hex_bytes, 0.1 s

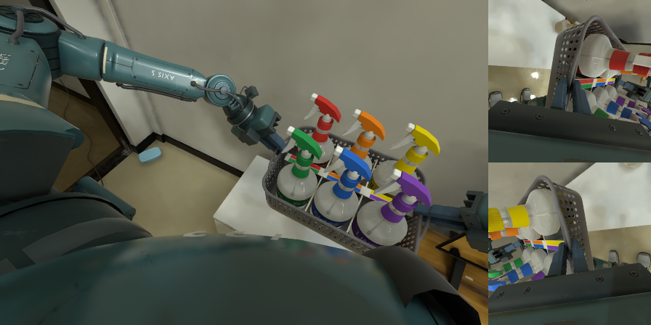R 365 431 206, -46 70 55, 61 69 -38, 12. L 91 429 377, 69 70 -15, 61 -69 -38, 12. Base. Head 32 52. Camera 1275, 0 79 62, 100 0 0

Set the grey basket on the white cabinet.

7F0840841800800800FF37F07C583F800800800FF3800800800800800
